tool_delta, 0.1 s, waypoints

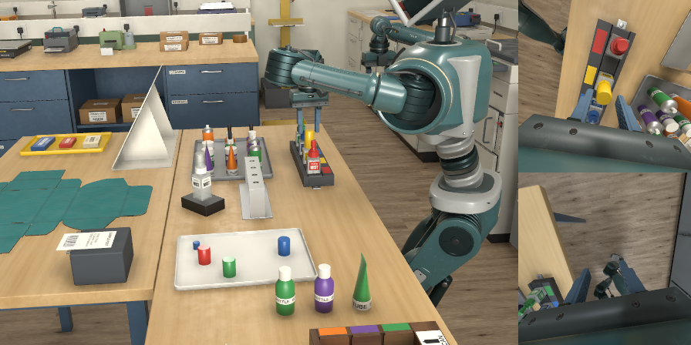R 409 459 2023, 0 100 0, 99 0 15, 52. L 138 511 1688, 0 100 0, -99 0 -16, 41. Base. Camera 650, -1 36 93, 100 2 0

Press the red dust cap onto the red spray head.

R500500501500500501500 L564541470500500489500 B500500500
